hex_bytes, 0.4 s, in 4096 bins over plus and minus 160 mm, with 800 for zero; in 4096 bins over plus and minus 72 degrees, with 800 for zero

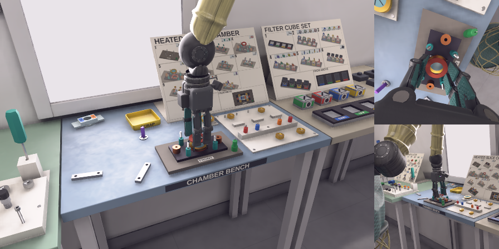R 19 384 644, 0 100 0, 37 0 -93, 47. Base. Camera 440, -1 48 88, 100 2 0

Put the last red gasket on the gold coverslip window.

7FB802826800800800A9B800800800
